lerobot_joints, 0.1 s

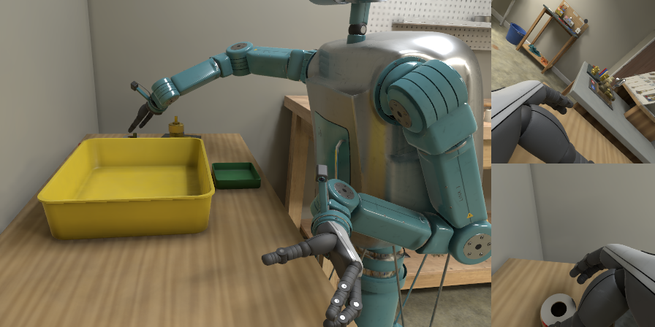R joints 111 58 -118 84 41 -74 159, 652 -541 68, 62 -15 -77, -23 -97 0, 74, tips 15 2 124, 22 91 125, 4 91 125. L joints -19 -1 -6 144 105 74 -22, 362 399 78, 88 46 -13, 47 -87 16, 96, tips 15 12 123, 21 -106 124, 4 -106 125. Torso joints 168. Base. Camera 522 797 390, -19 -93 -33, -98 18 4
{"right_j1.pos": 111.3, "right_j2.pos": 58.5, "right_j3.pos": -117.6, "right_j4.pos": 83.6, "right_j5.pos": 40.9, "right_j6.pos": -74.0, "right_j7.pos": 159.2, "right_grip.pos": 77, "right_thumb_x.pos": 14.9, "right_thumb_y.pos": 2.1, "right_thumb_z.pos": 123.9, "right_index_x.pos": 21.5, "right_index_y.pos": 91.3, "right_index_z.pos": 125.5, "right_middle_x.pos": 4.1, "right_middle_y.pos": 90.9, "right_middle_z.pos": 124.9, "left_j1.pos": -18.8, "left_j2.pos": -0.6, "left_j3.pos": -5.9, "left_j4.pos": 144.0, "left_j5.pos": 105.2, "left_j6.pos": 74.0, "left_j7.pos": -22.0, "left_grip.pos": 100, "left_thumb_x.pos": 15.1, "left_thumb_y.pos": 11.9, "left_thumb_z.pos": 123.1, "left_index_x.pos": 21.2, "left_index_y.pos": -105.6, "left_index_z.pos": 124.3, "left_middle_x.pos": 4.1, "left_middle_y.pos": -106.2, "left_middle_z.pos": 125.3, "t1.pos": 167.5, "forward.pos": 0.0, "left.pos": 0.0, "turn_left.pos": 0.0}

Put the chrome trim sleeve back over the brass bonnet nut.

{"right_j1.pos": 110.7, "right_j2.pos": 58.4, "right_j3.pos": -117.3, "right_j4.pos": 83.3, "right_j5.pos": 40.4, "right_j6.pos": -73.9, "right_j7.pos": 159.9, "right_grip.pos": 77, "right_thumb_x.pos": 14.1, "right_thumb_y.pos": 2.2, "right_thumb_z.pos": 123.8, "right_index_x.pos": 21.4, "right_index_y.pos": 91.9, "right_index_z.pos": 124.6, "right_middle_x.pos": 4.1, "right_middle_y.pos": 90.9, "right_middle_z.pos": 124.9, "left_j1.pos": -18.7, "left_j2.pos": -0.7, "left_j3.pos": -5.9, "left_j4.pos": 143.7, "left_j5.pos": 105.2, "left_j6.pos": 73.9, "left_j7.pos": -21.9, "left_grip.pos": 100, "left_thumb_x.pos": 15.1, "left_thumb_y.pos": 11.9, "left_thumb_z.pos": 123.1, "left_index_x.pos": 21.2, "left_index_y.pos": -105.6, "left_index_z.pos": 124.3, "left_middle_x.pos": 4.1, "left_middle_y.pos": -106.1, "left_middle_z.pos": 125.3, "t1.pos": 168.6, "forward.pos": -0.1, "left.pos": 0.1, "turn_left.pos": 0.0}
